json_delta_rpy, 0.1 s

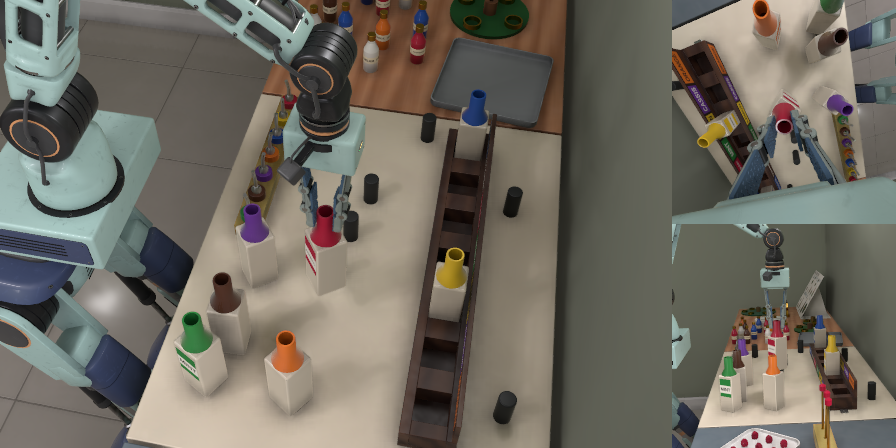R 439 -29 1021, -1 1 -100, -100 6 1, 26. Base. Camera 606 -750 1903, -13 62 -77, 98 20 0

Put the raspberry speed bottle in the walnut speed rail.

{"arm": {"position": {"x": 13.3, "y": 12.9, "z": 11.4}, "rotation": {"roll": 0.1, "pitch": -0.1, "yaw": -2.9}, "grip": 0.00}}
